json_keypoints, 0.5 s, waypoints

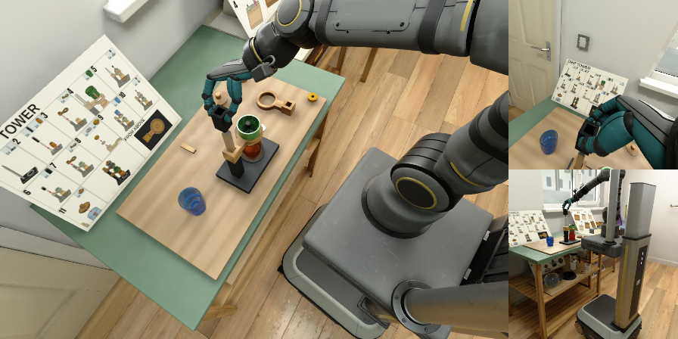R 421 130 1060, -7 51 -86, 99 14 0, 21, tips 12 22 104, 19 55 105, 3 56 105. Base. Camera 137 320 1486, 33 -29 -90, -77 -64 -8
{"arm": {"points": [429.4, 68.8, 1162.5, 400.5, 127.3, 1059.7, 440.8, 132.8, 1059.6], "thumb": [12.5, 21.9, 104.4], "index": [18.8, 54.7, 105.4], "middle": [3.3, 55.5, 105.0]}, "base": [0.0, 0.0, 0.000]}

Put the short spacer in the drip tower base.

{"arm": {"points": [428.3, 68.7, 1106.4, 407.3, 128.3, 1003.6, 433.0, 131.6, 1003.5], "thumb": [14.6, 42.2, 97.9], "index": [17.6, 40.6, 100.6], "middle": [3.5, 48.2, 102.2]}, "base": [0.0, 0.2, 0.000]}
